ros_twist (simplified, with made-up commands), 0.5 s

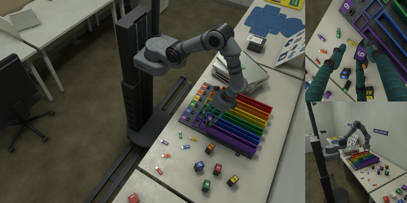R 493 -142 170, -23 -14 -96, 3 99 -15, 52. Base. Camera 599 -869 1192, -33 51 -79, 84 55 0

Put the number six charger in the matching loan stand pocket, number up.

twist: {linear: {x: -0.110, y: 0.049, z: -0.041}, angular: {x: 0.01, y: 0.00, z: -0.72}}
gripper: {position: 0.043}
cmd_vel: {linear: {x: 0.000, y: 0.000}, angular: {z: 0.000}}
